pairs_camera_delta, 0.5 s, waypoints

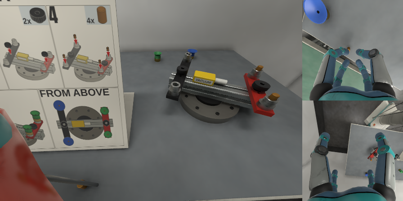R 489 -136 -10, 0 70 71, -83 -40 39, 126, tips 0 -73 123, 72 0 123, 0 72 123, -72 0 123. L -602 -203 450, 0 70 72, 100 5 -5, 27, tips 0 20 123, 21 0 123, 0 -20 123, -20 0 123. Base. Head 34 46. Camera 258, 0 -70 -72

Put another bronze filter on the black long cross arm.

R: position x=+0 y=+0 z=+0 ring ring_x=+0 ring_y=+0 ring_z=+0 | L: position x=-18 y=+11 z=+17 rotation rx=+0.2 ry=-0.4 rz=-0.1 grip=-1 thumb thumb_x=+0 thumb_y=+0 thumb_z=+0 index index_x=+0 index_y=+0 index_z=+0 middle middle_x=+0 middle_y=+0 middle_z=+0 ring ring_x=+0 ring_y=+0 ring_z=+0 | head pan=-0.1 tilt=+0.0
